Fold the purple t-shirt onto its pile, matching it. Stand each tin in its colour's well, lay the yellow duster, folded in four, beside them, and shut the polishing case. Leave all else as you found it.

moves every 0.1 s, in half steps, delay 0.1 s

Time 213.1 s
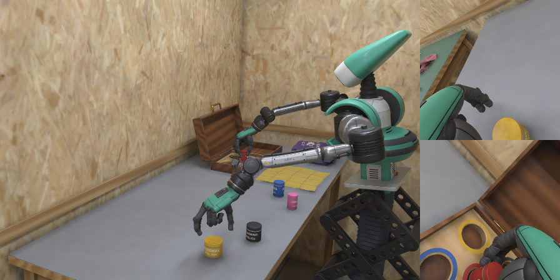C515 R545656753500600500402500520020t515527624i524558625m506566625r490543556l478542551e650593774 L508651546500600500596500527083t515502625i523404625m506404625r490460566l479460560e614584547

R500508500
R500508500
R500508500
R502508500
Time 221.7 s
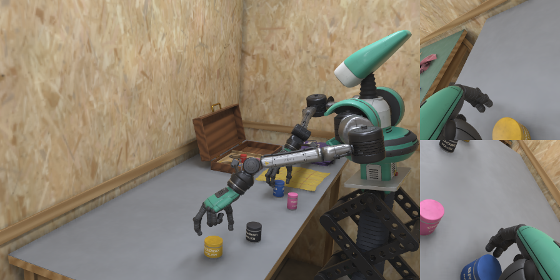C515 R576660666500600500412500452063t515508624i524586625m506585625r490540566l479539559e630596756 L508651546500600500596500527083t515502625i523404625m506404625r490460566l479460560e614584547

R502510500
hold
R500502500
hold
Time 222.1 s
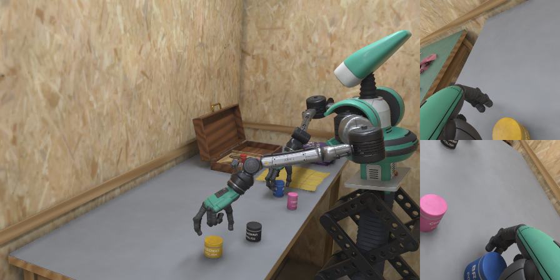C515 R576662665500600500412500452063t515508624i524586625m506585625r490540566l479539559e630597755 L508651546500600500596500527083t515502625i523404625m506404625r490460566l479460560e615584547

Rt500505500i500494500m500495500
hold
Rt500505500i500494500m500495500
Rt500505500i500495500m500495500
Ri500495500m500495500
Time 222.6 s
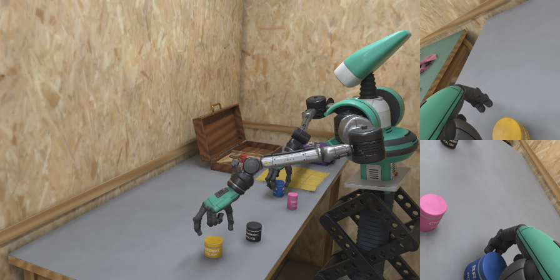C515 R576663666500600500412500452054t515512624i524581625m506581625r490540566l479539559e630597755 L508651546500600500596500527083t515502625i523404625m506404625r490460566l479460560e615584547

Rt500504500i500495500m500495500
Rt500504500i500496500m500495500
Rt500504500i500496500m500495500
Rt500504500i500496500m500495500
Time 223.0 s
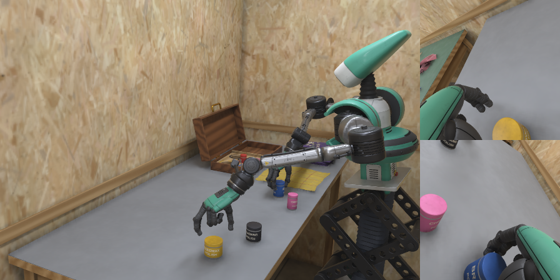C515 R576663666500600500412500452043t515517624i524574625m506575625r490540566l479539559e630597755 L508651546500600500596500527083t515502625i523404625m506404625r490460566l479460560e615584547

Rt500500501i500496500m501500500
Rt500501500i500501500m500499499
Rt500506499i500499500m500497499r500500499
Rt501511498i499498500m500495499r500500497l500500497
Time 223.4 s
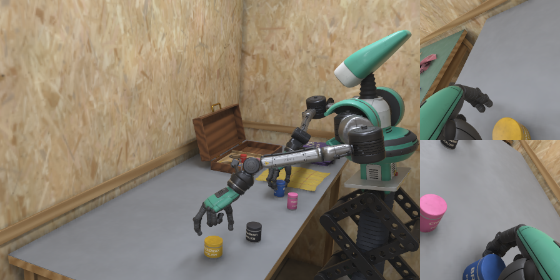C515 R576663666500600500412500452040t515517625i524572625m506573625r490540566l479539559e630597755 L508651546500600500596500527083t515502625i523404625m506404625r490460566l479460560e615584547

Ri499496499m500495499
Rt501510498i499495499m500494498r500500497l501500497
Ri500494499m500493498r500500497l501501498
Ri500495499l501501498
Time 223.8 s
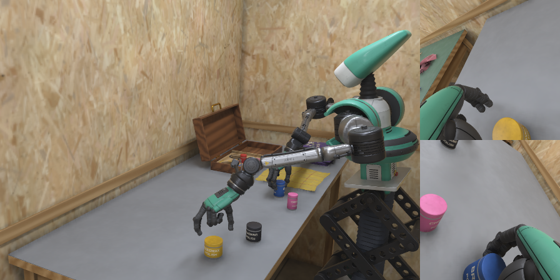C515 R576663666500600500412500452037t515520624i523572625m506572625r490540563l479539557e630597755 L508651546500600500596500527083t515502625i523404625m506404625r490460566l479460560e615584547

Rt500510499m500494499r500500497l500500498
Rl500500498
Rr500501497l500500498
hold
Rt500511498r500501498l500501498
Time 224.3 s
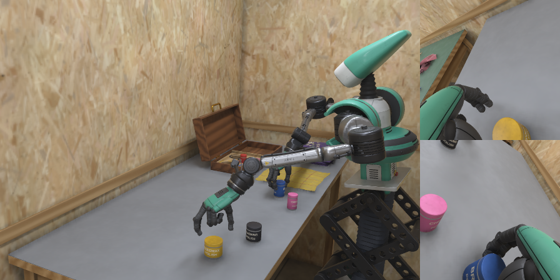C515 R576663666500600500412500452037t515519625i524571625m506571625r490541558l479540553e630597755 L508651546500600500596500527083t515502625i523404625m506404625r490460566l479460560e615584547

hold
hold
R500492500t500514497i499494499m500493498r499501499l500501499
R500482500t500515497
R501468504m500492498r500502499
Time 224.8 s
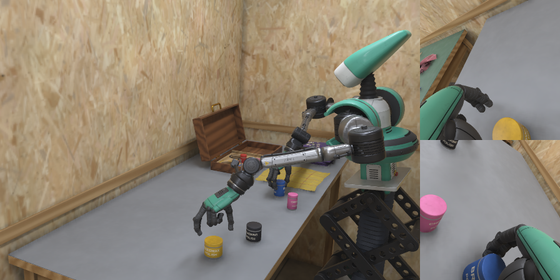C515 R576662666500600500412500452037t515520624i524571625m506571625r490541557l478541551e630597755 L508651546500600500596500527083t515502625i523404625m506404625r490460566l479460560e615584547

R499458508500502500500
R491452521500506500500
R486452536500510500500
R482458549500514500500e521472525
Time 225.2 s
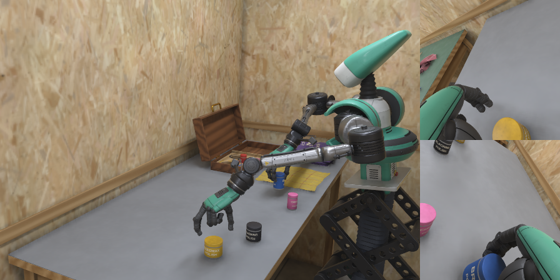C515 R576655667500600500411500454037t515520624i524571625m506572626r490543556l478542551e631593757 L508651546500600500596500527083t515502625i523404625m506404625r490460566l479460560e615584547

R479462557500516500500e523474525
R476468562500518500500e526478527
R476472564500518500500
R474478566500518500500
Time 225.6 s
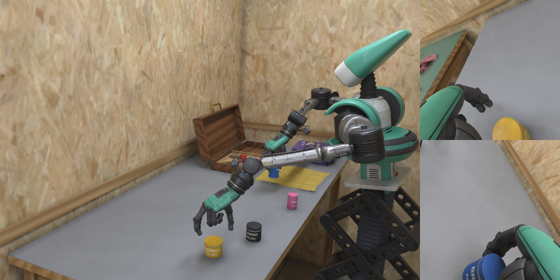C515 R571646680500600500406500466037t515520624i524571625m506572626r490543556l478542551e635588762 L508651546500600500596500527083t515502625i523404625m506404625r490460566l479460560e614584547

R474482568500518500500
R473488570500518500500
R473494570502516500500
R472498568502516500500e518494514
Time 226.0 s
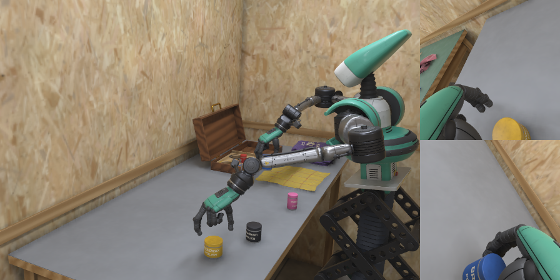C515 R565643694500600500402500478037t515520624i524571625m506572626r490543556l478542551e641587767 L508651546500600500596500527083t515502625i523404625m506404625r490460566l479460560e614584547

R472500568500516500500e518494514
R473502570500516500500
R473504570500516500500
R473502570500516500500
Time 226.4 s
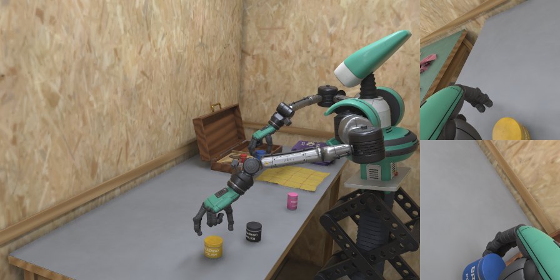C515 R560643709500600500401500489037t515520624i524571625m506572626r490543556l478542551e645587771 L508651546500600500596500527083t515502625i523404625m506404625r490460566l479460560e614584547

R473502570500516500500
R472506568500516500500
R472508566502516502500e506500503
R472514564502514502500e502502502
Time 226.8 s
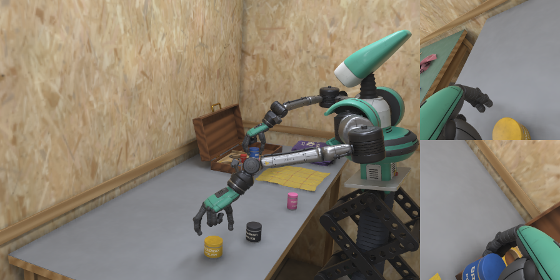C515 R554645723501600500400501500037t515520624i524571625m506572626r490543556l478542551e648588772 L508651546500600500596500527083t515502625i523404625m506404625r490460566l479460560e614584547

R474518562500514500500e502506502
R477528553500512500500e500514500
R479526543500508502500
R487522528500504500500
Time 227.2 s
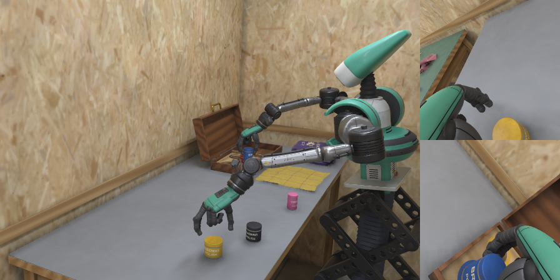C515 R548649735500600500400500509037t515520624i524571625m506572626r490543556l478542551e648589773 L508651546500600500596500527083t515502625i523404625m506404625r490460566l479460560e614584547

R494514515500504500500
R497506506
hold
hold
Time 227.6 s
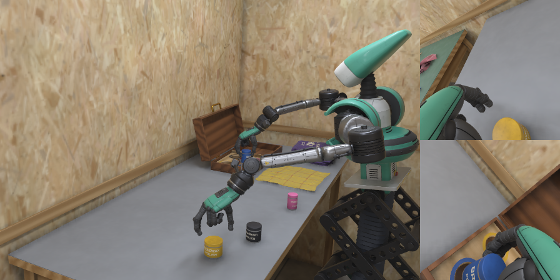C515 R547652738500600500401500512037t515520624i524571625m506572626r490543556l478542551e648591772 L508651546500600500596500527083t515502625i523404625m506404625r490460566l479460560e614584547

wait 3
R500500498
R499502496
R499504494
R499504494
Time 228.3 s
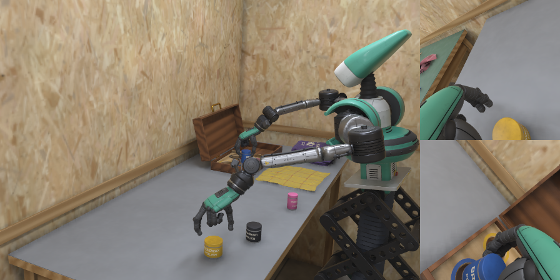C515 R547652738500600500401500512037t515520624i524571625m506572626r490543556l478542551e648591772 L508651546500600500596500527083t515502625i523404625m506404625r490460566l479460560e614584547

R499504496
R499504496
R502504498
R502506500
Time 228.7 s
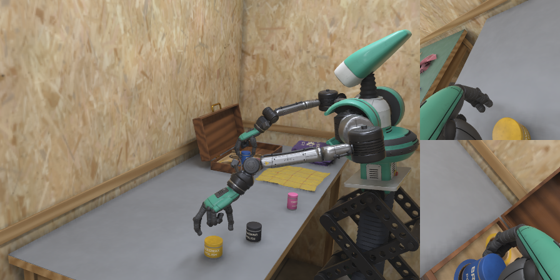C515 R547654737500600500401500512037t515520624i524571625m506572626r490543556l478542551e647592772 L508651546500600500596500527083t515502625i523404625m506404625r490460566l479460560e614584547

R500508500
R500508500
R500508500
R500508500
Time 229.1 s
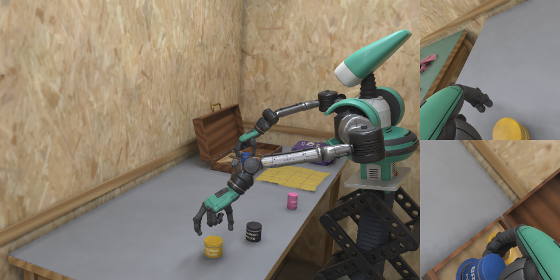C515 R547655737500600500401500512037t515520624i524571625m506572626r490543556l478542551e647593772 L508651546500600500596500527083t515502625i523404625m506404625r490460566l479460560e614584547

R500508500t502514497i499493499
R502506500
R502508500
R500508500
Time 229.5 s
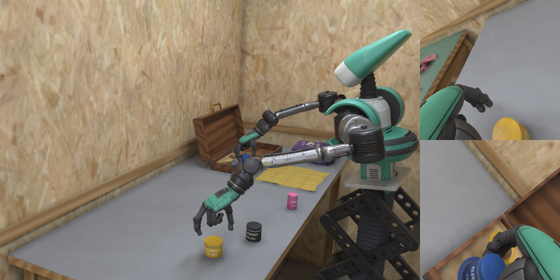C515 R547657737500600500401500512037t516520624i524571625m506572626r490543556l478542551e647594772 L508651546500600500596500527083t515502625i523404625m506404625r490460566l479460560e614584547

R500508500
R500506500
R500506500
R500508500
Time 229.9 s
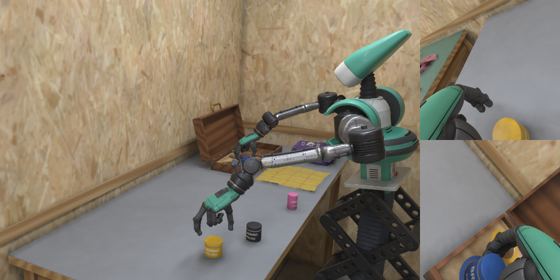C515 R547659737500600500401500512037t516520624i524571625m506571626r490543556l478542551e647595771 L508651546500600500596500527083t515502625i523404625m506404625r490460566l479460560e614584547

R500508500
R502508500
R502508500
R502508500
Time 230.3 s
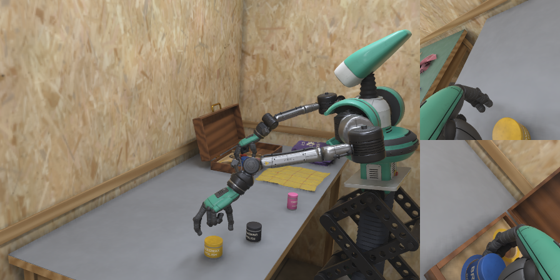C515 R547661737500600500401500512037t516520624i524571625m506571626r490543556l478542551e647596771 L508651546500600500596500527083t515502625i523404625m506404625r490460566l479460560e614584547

R500498500t500515497
R500498500
hold
hold
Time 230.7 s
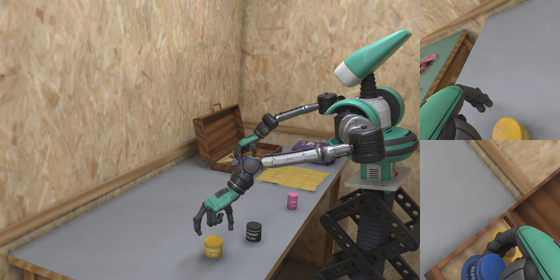C515 R547660737500600500401500512036t516520624i524571625m506571626r490543556l478542551e647596771 L508651546500600500596500527083t515502625i523404625m506404625r490460566l479460560e614584547

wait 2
Rt500513498i499494499m500493498
Rt500506499i500497499m500497499
Rt500499500i500501500m500501500
hold
Rt500499500i500502500m500502500
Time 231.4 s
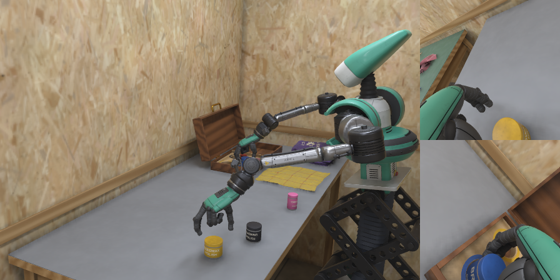C515 R547660737500600500401500512039t515518624i524572625m506572626r490543556l478542551e647596771 L508651546500600500596500527083t515502625i523404625m506404625r490460566l479460560e614584547

Rt500498500i500503500m500502500
Rt500496500i500504500m500504500
Rt500494500i500507500m500507500r500498504l500498504
Rt500497500r500499504l500499503
Rr500498507l501498506
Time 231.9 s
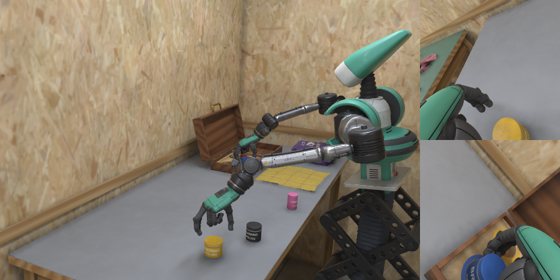C515 R547660737500600500401500512045t515515624i524575625m506576626r490543556l478542551e647596771 L508651546500600500596500527083t515502625i523404625m506404625r490460566l479460560e614584547

hold
Rr500500504l500500503
Rr500500502l500500502
Rr500500502l500500502
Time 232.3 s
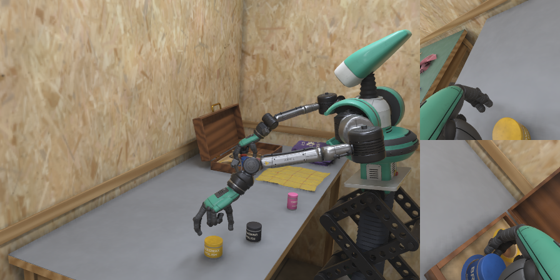C515 R547660737500600500401500512052t515513624i524580625m506580626r490541563l479539557e647596771 L508651546500600500596500527083t515502625i523404625m506404625r490460566l479460560e614584547

hold
R500494500r500499502
R502486500
R502470498500498500500
R503456494t500499500i500501500m500501500
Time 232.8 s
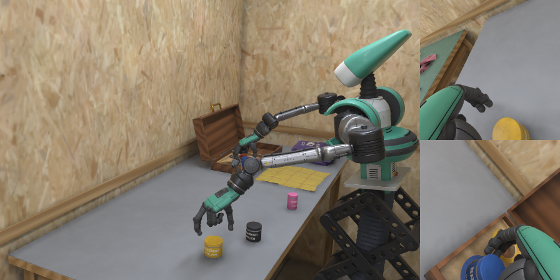C515 R547659737500600500401500512052t515513624i524580625m506580626r490540566l478539559e647595771 L508651546500600500596500527083t515502625i523404625m506404625r490460566l479460560e614584547

R507450479500494500500t500494500i500506500m500506500
R511452462500488500500i500506500
R515460446500484500500
R520466435500482500500e494480497
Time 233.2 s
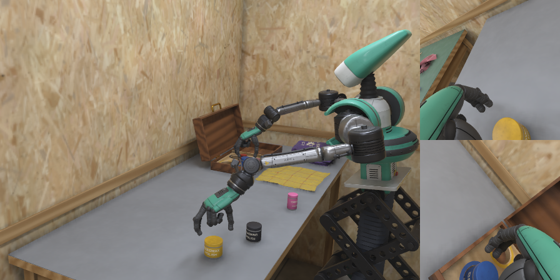C515 R548650733500600500400500507061t515509624i524585625m506585626r490540566l479540559e647592772 L508651546500600500596500527083t515502625i523404625m506404625r490460566l479460560e614584547

R523472428500480500500e491482495
R525476424500478498500e491486493
R524478422500476498500e487490490
R526478422498478500500e484490488
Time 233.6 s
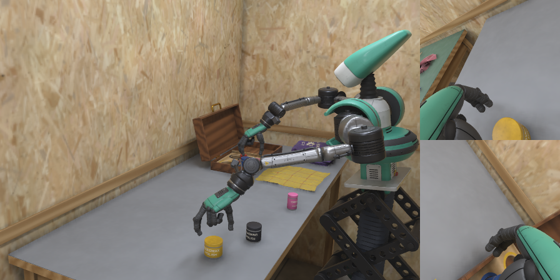C515 R552644718500600501400500493064t515507624i524586625m506586626r490540566l479540559e646588771 L508651546500600500596500527083t515502625i523404625m506404625r490460566l479460560e614584547

R526482422498478500500
R526482422500476500500
R526488422500476500500
R528492422500476500500
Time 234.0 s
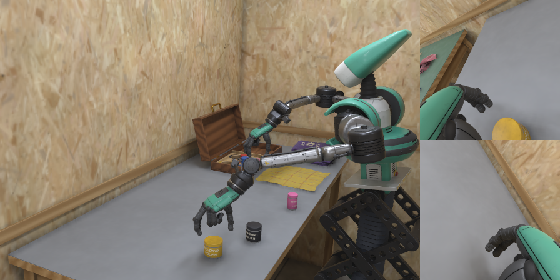C515 R558640702500600500403500477064t515507624i524586625m506586626r490540566l479540559e642587768 L508651546500600500596500527083t515502625i523404625m506404625r490460566l479460560e614584547

R531496424498476500500
R533498423498474500500e477496479
R533502423500474500500
R533504423500474500500
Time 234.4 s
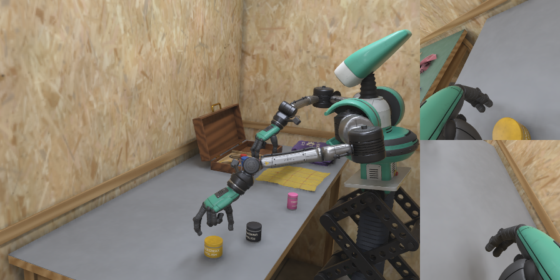C515 R564639686500600500408500460064t515507624i524586625m506586626r490540566l479540559e638587764 L508651546500600500596500527083t515502625i523404625m506404625r490460566l479460560e614584547

R534504421500476498500
R532502421498476498500
R533502423500474500500
R533504423500474500500e471500463
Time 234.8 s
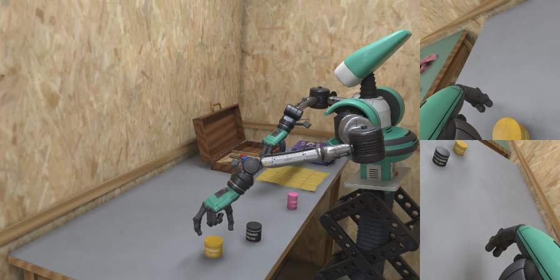C515 R570640670500600500417501444064t515507624i524586625m506586626r490540566l479540559e632587758 L508651546500600500596500527083t515502625i523404625m506404625r490460566l479460560e614584547

R533506423500474500500e471500459
R533510423498476500500e473504459
R533514425498476500500
R533518427498476500500
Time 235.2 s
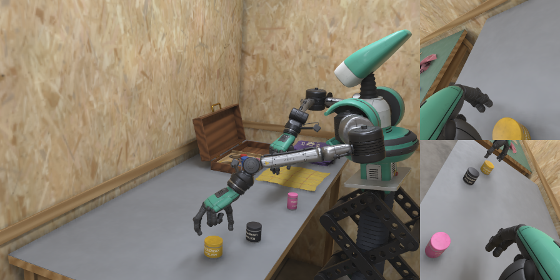C515 R577641654500600501429501430064t515507624i524586625m506586626r490540566l479540559e626588750 L508651546500600500596500527083t515502625i523404625m506404625r490460566l479460560e614584547

R530522434500480500500e479532458
R525526444500482500500e485554462
R519520459500486500500e492558471
R513514474500492500500e497544480
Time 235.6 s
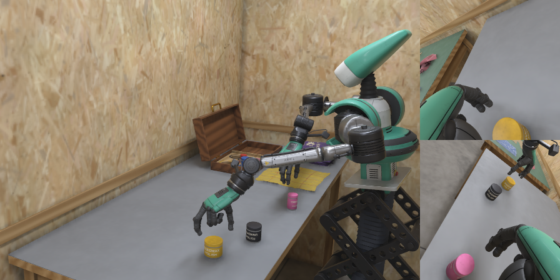C515 R582645641500600501439501421064t515507624i524586625m506586626r490540566l479540559e621594741 L508651546500600500596500527083t515502625i523404625m506404625r490460566l479460560e614584547

R506506487e499522490
hold
hold
hold
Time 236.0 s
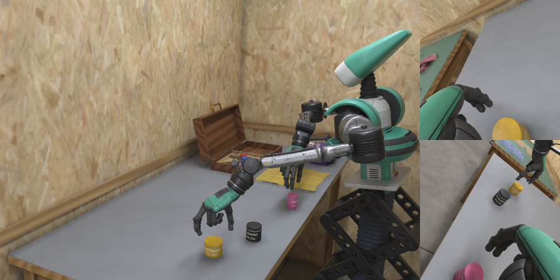C515 R585648636500600500443501418064t515507624i524586625m506586626r490540566l479540559e621600739 L508651546500600500596500527083t515502625i523404625m506404625r490460566l479460560e614584547

R500502500t500502500 L500502500m500501500
R500508498t500506500i500497500m500497499r500501499 L500504500t500496500i500502500m500503500l500500499
R500516498t500503500 L500512500t500499500m500502500l500501500
R500522498t500504500e504530498 L500518500t500497500m500502500
R500530498t500499500m500499500e510548497 L502524500t500501500m501500500
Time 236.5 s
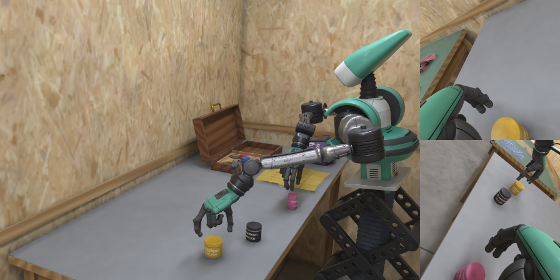C515 R585650636500600501443501418058t515511624i524584625m506584625r490541566l479540559e621601738 L508653546500600500596500527079t515500625i523406625m506406625r490460566l479461559e614584547

R500536498r500500501e513556494 L502528500
R500538498e515556494 L500530500t500501500m500499500
R500538498e515556494 L500532500
R500534500e515546494 L500530502
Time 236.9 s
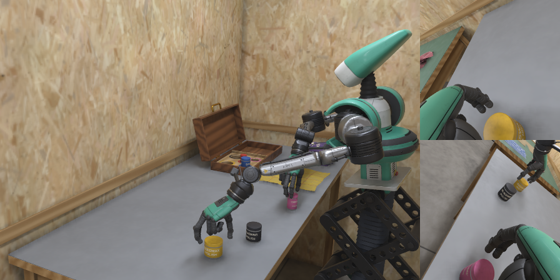C515 R584657635500600500443500418058t515511624i524583625m506583625r490541566l479540559e623611737 L508659546500600500596500527079t515501625i523406625m507406625r490460566l479461560e613585547

R500526500e514532496 L500524502
R502518500e508518497 L500516500
R502512500 L502510498
hold
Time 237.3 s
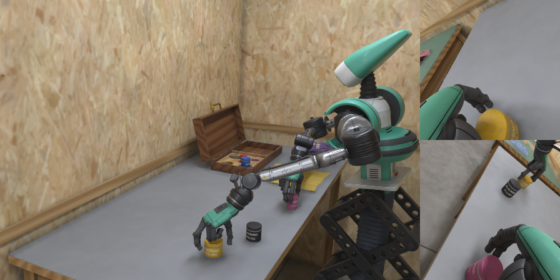C515 R585662635500600500443500418058t515510624i524583625m506583625r490541566l479540559e625619736 L508664546500600500596500527080t515501625i523406625m506406625r490460566l479461560e611585547

L500500500
Rt500503500i500497500m500498500 Lt500498500i500503500m500503500
Rt500505500i500495500m500495500 Lt500496500i500505500m500505500
Ri500495500 Li500505500m500505500
Rt500504500i500495500m500495500 Lt500496500i500505500m500505500
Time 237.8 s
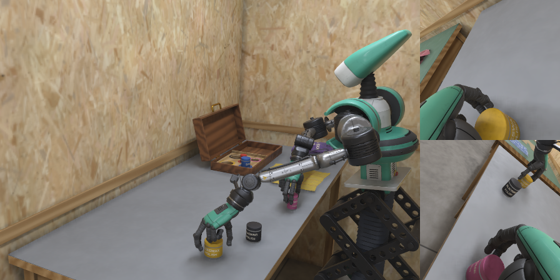C515 R585663635500600500443500418052t515514624i524580625m506580625r490541566l479540559e625619736 L508664546500600500596500527073t515498625i523410625m506409625r490460566l479461560e611585547

Rt500504500i500495500m500496500 Lt500496500i500505500m500505500
Rt500504500i500495500m500496500 Li500505500m500505500
Rt500504500i500495500m500496500 Lt500496500i500505500m500505500
Rt500504500i500495500m500496500 Lt500496500i500505500m500505500
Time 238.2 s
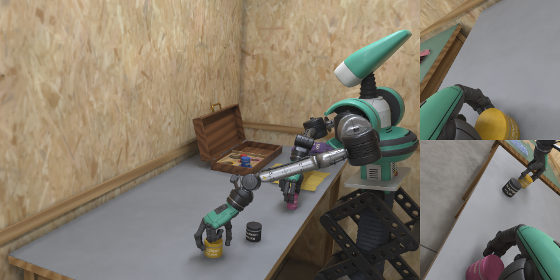C515 R585663635500600500443500418041t515518624i524574625m506575625r490541566l479540559e625619736 L508664546500600500596500527063t515494625i523416625m506415625r490460566l479461560e611585547

Rt500504500i500495500m500496500 Li500505500m500505500
Rt500504500i500495500m500496500 Lt500496500i500505500m500505500
Rt500504500i500495500m500496500 Lt500496500i500505500m500505500
Rt500499500i499500500m500496500 Lt500496500i500505500m500505500
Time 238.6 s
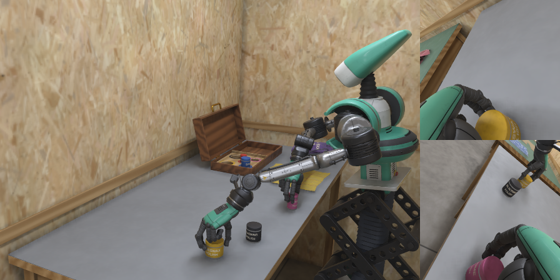C515 R584663635500600500443500418033t515521625i524569626m506570625r490541566l479540559e625619736 L508664546500600500596500527053t515490625i523421625m506421625r490460566l479461560e611585547

Rt500503499i499498499m500499500 Lt500501500i501500500m500505500
R500500500t500509498i499497499m500499499r500500498l500500499 Lt500499500i500501500m501500500
Rt501513498i500495499m500498499r500500497l501500497 Lt500494500i500502500m500501500r500500499l500499499
Rt501511498m500497499 Lt500488499i499505499m500503499r500500497l500500497
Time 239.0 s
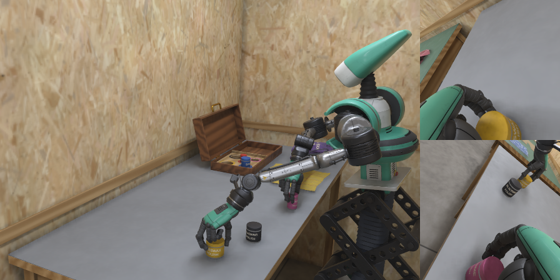C515 R584663635500600500443500418032t515522624i523568625m506570625r490541565l478540559e625619736 L508664546500600500596500527052t515490625i524423626m507424625r490460566l479461560e611585547

Ri500494499m500495499r500500497 Ll501500497
Rr499500497l500500498 Lt501489499i499507499m500506499r500500497l501500497
Rl500500498 Lr500500497l501499497
Rr500500497l500500498
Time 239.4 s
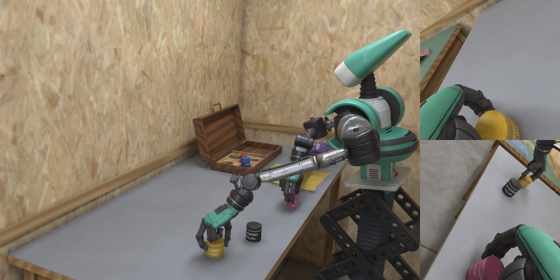C515 R584663635500600500443500418031t515523624i524568625m506570625r490540562l479540555e625619736 L508664546500600500596500527049t515488625i524423625m506424625r491460562l479461556e611585547

Rl500501498 Lr500500497l500500498
Rr500501497l500501498 Lr499500497l500500498
hold
Rr500501498l500501498
Lr500499498l500499499
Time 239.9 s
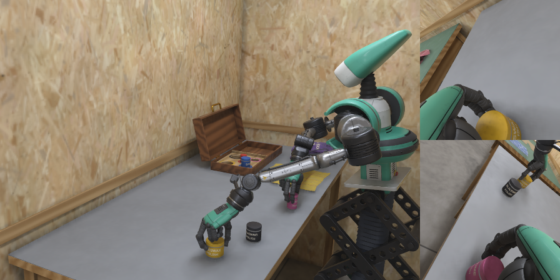C515 R584663635500600500443500418031t515523624i524568625m506570625r490541558l478541552e625619736 L508664546500600500596500527049t515488625i524423625m506425625r490460558l479460553e611585547

hold
Rr499501499
R500498500t501511498 Lt500487498i500507499r500499499l500499499
R500492500t501512497i499493498m500494498 L500492500t500486498m500506498r500498499
R500482502t501513497r500501499 L500482502
R501468506 L501466506t501486499
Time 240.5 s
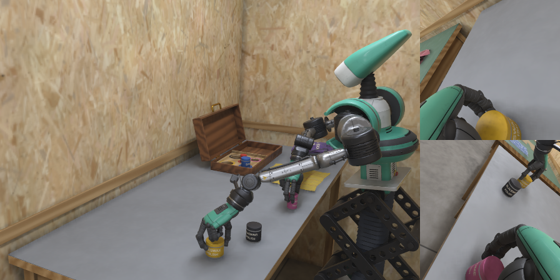C515 R584662635500600500443501418031t515523624i524568625m507570625r490542557l478541551e625619736 L508664546500600500596500527049t515488624i524423625m506425625r490458556l478459551e611585547

R500458512500502500500 L501456510500502500500
R500452528500508500500 L501450522500504500500
R500458544500514500500 L501454536500506500500
R497466559500518500500 L500460550500508500500
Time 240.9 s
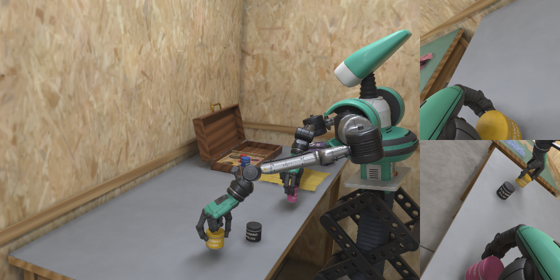C515 R584655638500600500441500419031t515523624i524568625m507569625r490543556l478541551e625616738 L508656548500600500597500525049t515488624i524423625m506425625r490457556l478458551e613584547

R496474567500520500500 L499466557500510500500
R495478573500522500500 L500472561500512500500e500504500
R496480575500524500500 L502474562500512500500
R496480577500524500500 L500474564500512500500
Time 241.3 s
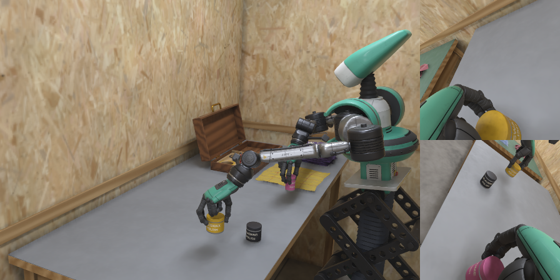C515 R584649651500600500430500428031t515523624i524568625m507569625r490543556l478541551e630614748 L508649559500600500598500519049t515488624i524423625m506425625r490457556l478458551e614583547

R498480577500524500500 L500474564502510500500
R498482577502524500500e536484546 L500474564502510500500
R496482575502524500500e536482544 L500476563500512500500
R496482575502524500500 L500476563500512500500
